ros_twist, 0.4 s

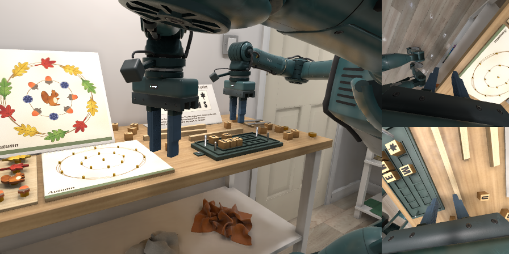R 413 -192 65, -1 0 -100, 80 -60 -1, 36. L 404 243 92, 1 1 -100, 99 -15 1, 32. Base. Camera 166 586 234, 46 -85 -25, -88 -48 2

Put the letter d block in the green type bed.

right_twist: {linear: {x: 0.062, y: -0.172, z: -0.006}, angular: {x: 0.00, y: 0.00, z: -1.52}}
right_gripper: {position: 0.036}
left_twist: {linear: {x: 0.000, y: 0.000, z: 0.000}, angular: {x: 0.00, y: 0.00, z: 0.00}}
left_gripper: {position: 0.032}
cmd_vel: {linear: {x: 0.000, y: 0.000}, angular: {z: 0.000}}
